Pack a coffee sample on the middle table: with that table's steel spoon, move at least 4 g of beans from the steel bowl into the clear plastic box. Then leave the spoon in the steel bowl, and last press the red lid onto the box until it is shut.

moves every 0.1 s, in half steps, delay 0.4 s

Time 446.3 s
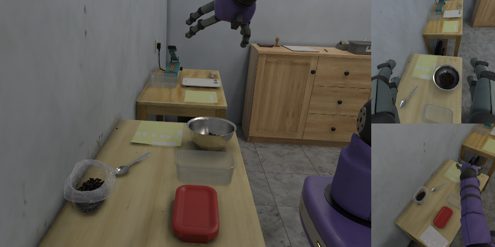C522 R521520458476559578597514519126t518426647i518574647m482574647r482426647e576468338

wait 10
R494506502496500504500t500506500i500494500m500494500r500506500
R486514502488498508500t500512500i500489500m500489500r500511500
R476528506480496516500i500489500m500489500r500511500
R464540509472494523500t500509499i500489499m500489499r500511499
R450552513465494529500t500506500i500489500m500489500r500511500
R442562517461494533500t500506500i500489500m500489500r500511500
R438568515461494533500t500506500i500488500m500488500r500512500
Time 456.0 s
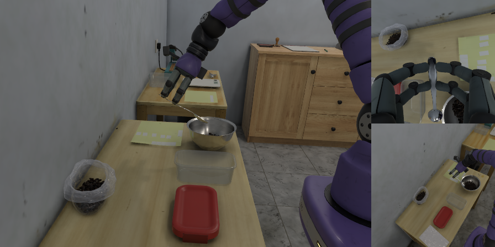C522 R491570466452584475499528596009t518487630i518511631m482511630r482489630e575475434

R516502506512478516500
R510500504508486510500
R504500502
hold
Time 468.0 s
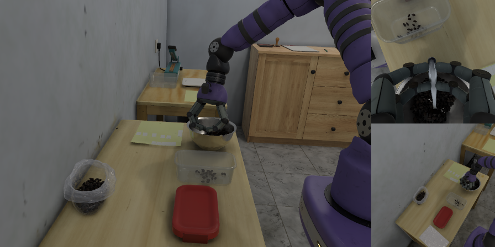C522 R519594467487593466407500537009t518487630i518512631m482511630r482489631e585489451

R496494486528500489500
R492490482526500488500
R490488480522500490500
R492490484514500494500
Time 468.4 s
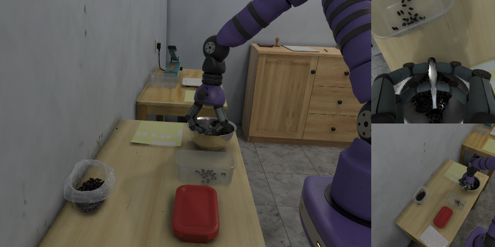C522 R519594466495599487407500538009t518487630i518512631m482511630r482489631e578480441

R496492488508500496500
hold
R498498498
hold
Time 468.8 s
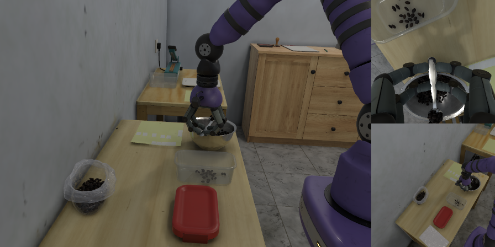C522 R517592463502600506407500537009t518487630i518512631m482511630r482489631e571474431

hold
hold
hold
R500500494
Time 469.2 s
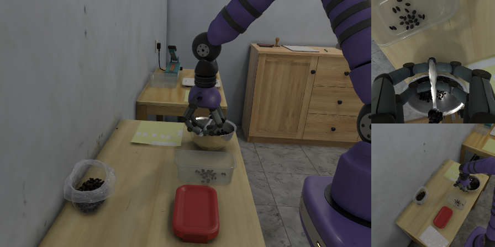C522 R517592462503600508407500538009t518487630i518512631m482511630r482489631e570474430

R498500484r500512491
R495498472
R493498460
R489498446t500505497i500490494m500491495r500511493
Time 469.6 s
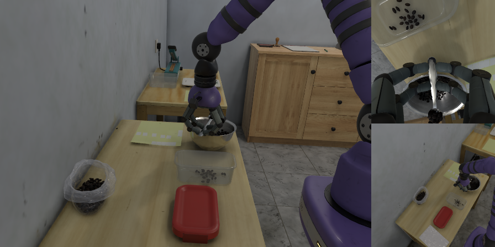C522 R517592462503600508407500538009t518487630i518512631m482511630r482489631e570474430

R487500436t500503498i500494496m500495497r500507495
R487500430t500501499i500496497m500497498r500505496
R485500428e489488472
R485500426e488490474
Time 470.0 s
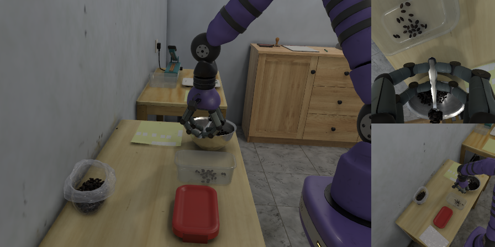C522 R516592456503600508407500538007t518488630i518511630m482511630r482489630e569472427

R487498428e487490472
R487498428e487492472
R485500428e485494472
R485500428e485496472
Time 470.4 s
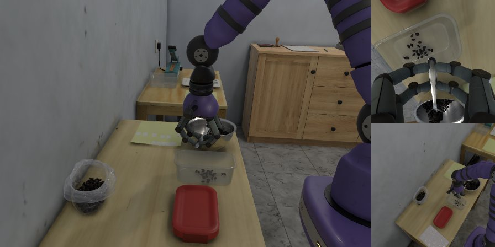C522 R513592441503600508407500538007t518488630i518511630m482511630r482489630e566469420

R487498428e486496474
R487498436496500502500
R489500444492500504500
R493498458486500506500
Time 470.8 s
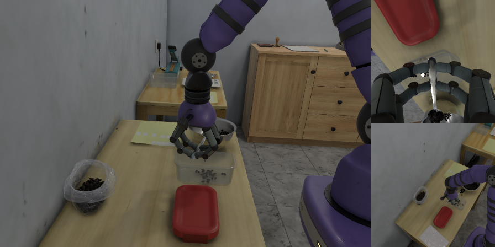C522 R510592425503600508407500538007t518487630i518511630m482511630r482489630e563467414

R495496472480500508500
R498496488474500510500
R502494500468500511500
R504492506466500515500
